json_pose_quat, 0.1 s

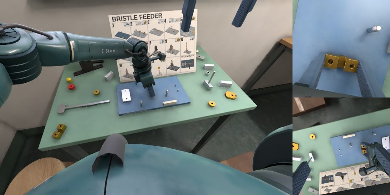R 358 -212 1157, 0 0 -100, 0 100 0, 110. L 495 -121 839, -1 -27 -96, -100 0 1, 52. Base. Head -12 50. Camera 104 -16 1258, 63 -13 -77, -21 -98 0
{"right": {"position": [0.358, -0.212, 1.157], "rotation": [0.000, 0.000, 1.000, 0.000], "gripper": 0.110}, "left": {"position": [0.495, -0.121, 0.839], "rotation": [0.097, 0.703, -0.699, 0.093], "gripper": 0.052}, "base": [0.000, 0.000, 0.000], "head": [-0.210, 0.871]}

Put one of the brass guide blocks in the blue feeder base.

{"right": {"position": [0.359, -0.212, 1.157]}, "left": {"position": [0.495, -0.121, 0.838], "rotation": [0.098, 0.703, -0.699, 0.092], "gripper": 0.064}}
